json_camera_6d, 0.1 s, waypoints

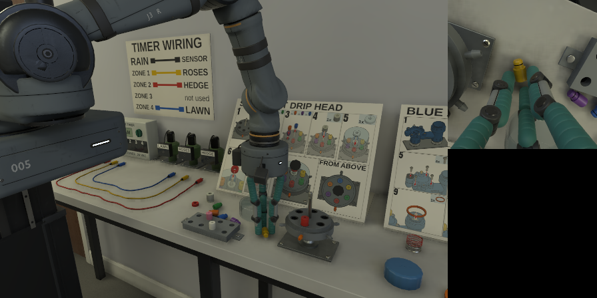R 93 178 698, 4 96 28, -85 18 -49, 19. Base. Camera 388, -4 -96 -28
{"arm": {"position": [0.093, 0.178, 0.698], "rotation": [0.517, 0.219, -0.827, -0.855, 0.175, -0.488], "gripper": 0.019}, "base": [0.000, 0.000, 0.000]}

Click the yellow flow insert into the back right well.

{"arm": {"position": [0.100, 0.129, 0.684], "rotation": [0.525, 0.216, -0.823, -0.851, 0.171, -0.497], "gripper": 0.018}, "base": [0.000, 0.000, 0.000]}
